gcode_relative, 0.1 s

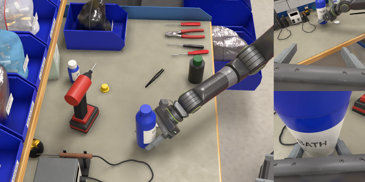R 738 -422 47, 83 -23 -52, -27 -96 0, 67. L 584 -39 148, 42 -85 -31, -90 -34 -27, 110. Camera 1332 245 1387, -41 -49 -77, -75 66 -2

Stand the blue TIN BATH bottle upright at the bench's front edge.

T1 G91 G1 X-0.6 Y0.4 Z0.1 A0.0 B0.0 C0.0 S56.9
